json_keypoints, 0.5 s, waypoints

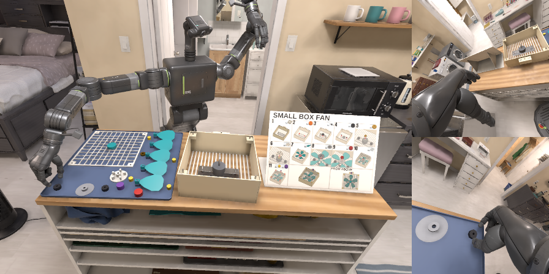R 473 -707 49, 0 0 -100, 72 -70 0, 18, tips 15 24 125, 15 69 125, 6 44 74, -10 40 66, -22 39 59. L 259 236 442, 0 0 -100, -100 0 0, 96, tips 15 12 123, 21 -106 124, 4 -106 125, -13 -107 122, -28 -104 102. Base. Camera 1235 -446 640, -76 35 -55, 40 92 3
{"right": {"points": [472.9, -707.2, 169.0, 459.6, -694.2, 48.9, 486.7, -720.6, 49.1], "thumb": [14.8, 23.6, 124.7], "index": [15.4, 69.2, 125.2], "middle": [6.1, 43.6, 74.4], "ring": [-9.8, 40.3, 66.0], "little": [-21.6, 38.9, 59.2]}, "left": {"points": [259.1, 235.8, 562.4, 201.1, 236.2, 442.4, 317.1, 236.0, 442.4], "thumb": [15.0, 12.0, 123.1], "index": [21.1, -105.7, 124.2], "middle": [4.0, -106.2, 125.3], "ring": [-12.6, -106.9, 121.5], "little": [-28.2, -104.4, 102.2]}, "base": [0.0, 0.0, 0.000]}

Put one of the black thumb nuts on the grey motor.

{"right": {"points": [474.9, -707.2, 139.6, 461.7, -694.3, 19.5, 488.7, -720.5, 19.6], "thumb": [15.2, 24.2, 124.0], "index": [14.7, 69.4, 126.0], "middle": [5.9, 44.2, 74.1], "ring": [-9.8, 40.3, 65.4], "little": [-21.4, 38.9, 58.6]}, "left": {"points": [259.0, 235.8, 562.4, 201.1, 236.1, 442.4, 317.1, 235.9, 442.4]}, "base": [0.1, -0.1, 0.000]}
